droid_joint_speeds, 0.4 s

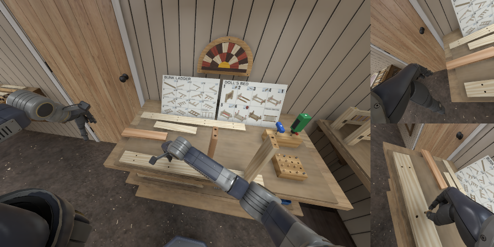R joints -11 45 -58 72 21 -66 28, 474 169 903, 0 -2 -100, 76 65 -2, 0, tips 15 38 124, 16 56 126, 7 45 64, -10 42 57, -22 42 52. L joints 96 98 -90 99 80 -55 31, 441 501 1095, 0 0 -100, -93 -38 0, 92, tips 15 8 124, 21 -97 127, 4 -102 125, -12 -102 122, -28 -101 104. Torso joints 652. Base. Head 10 44. Camera 115 18 1518, 71 13 -69, 18 -98 0

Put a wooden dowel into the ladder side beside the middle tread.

[-0.01, 0.00, 0.02, -0.09, 0.03, 0.08, -0.03, 1.00, 0.000, 0.000, 0.000, 0.000, 0.000, 0.000, 0.000, 0.000, 0.000, 0.000, 0.000, 0.000, 0.000, 0.000, 0.000, 0.00, 0.00, 0.00, 0.00, 0.00, 0.00, 0.00, 0.04, 0.000, 0.000, 0.000, 0.000, 0.000, 0.000, 0.000, 0.000, 0.000, 0.000, 0.000, 0.000, 0.000, 0.000, 0.000, 0.000, 0.000, 0.000, 0.000, 0.00, 0.00]
